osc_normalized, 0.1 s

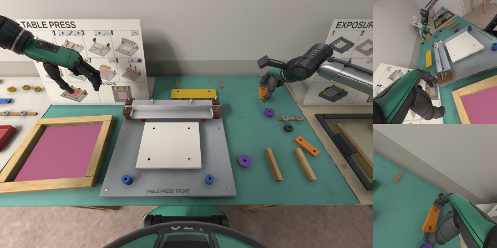R 572 -320 57, 1 0 -100, 97 -23 1, 70, tips 15 5 124, 24 90 125, 6 90 125, -10 42 56, -22 42 51. L 481 323 156, -1 0 -100, -26 97 1, 59, tips 15 -10 125, 24 -84 126, 6 -84 125, -10 -40 66, -21 -39 60. Base. Head 0 46. Camera 144 0 440, 57 0 -82, 0 -100 0

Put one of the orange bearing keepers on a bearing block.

[-0.055, 0.151, 0.049, 0.000, 0.001, 0.046, -0.14, 0.000, 0.000, 0.000, 0.000, 0.000, 0.000, 0.000, 0.000, 0.000, 0.000, 0.000, 0.000, 0.000, 0.000, 0.000, 0.000, 0.000, 0.000, 0.000, 0.000, 0.000, -0.23, 0.000, 0.000, 0.000, 0.000, 0.000, 0.000, 0.000, 0.000, 0.000, 0.000, 0.000, 0.000, 0.000, 0.000, 0.000, 0.000, 0.000, 0.000, 0.000, 0.000]
